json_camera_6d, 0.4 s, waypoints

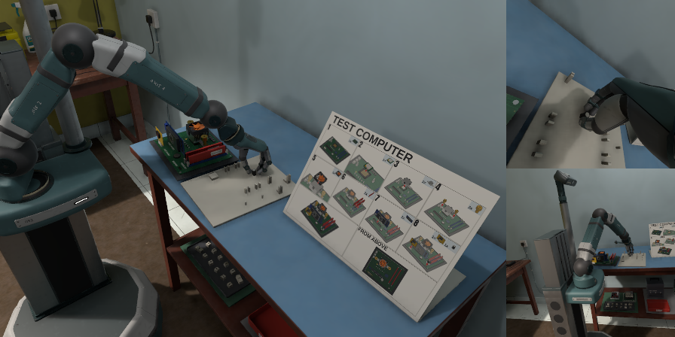R 3 3 1190, 1 82 57, 97 -14 19, 15, tips 15 32 124, 21 63 125, 4 62 125. Base. Camera 735, 0 -81 -59
{"arm": {"position": [0.003, 0.003, 1.190], "rotation": [-0.238, -0.549, 0.801, 0.971, -0.142, 0.191], "gripper": 0.015, "thumb": [0.015, 0.032, 0.124], "index": [0.021, 0.063, 0.125], "middle": [0.004, 0.062, 0.125]}, "base": [0.000, 0.000, 0.000]}

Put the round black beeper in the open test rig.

{"arm": {"position": [0.003, 0.003, 1.190], "rotation": [-0.239, -0.550, 0.800, 0.971, -0.143, 0.192], "gripper": 0.002, "thumb": [0.015, 0.039, 0.124], "index": [0.021, 0.055, 0.125], "middle": [0.004, 0.054, 0.125]}, "base": [0.000, 0.000, 0.000]}
